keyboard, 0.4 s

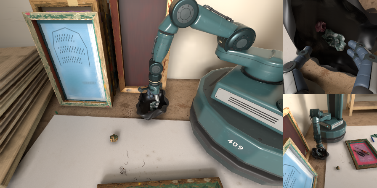R 62 532 539, 0 100 0, -35 0 94, 69, tips 0 -42 122, 10 41 123, -10 41 123. Camera 622, -1 66 75, 100 1 0

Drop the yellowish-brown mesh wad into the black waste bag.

> a29 r38 s30 k1 e1 j3 z25 thumb 0 -12 0 index 0 13 0 middle 0 12 0
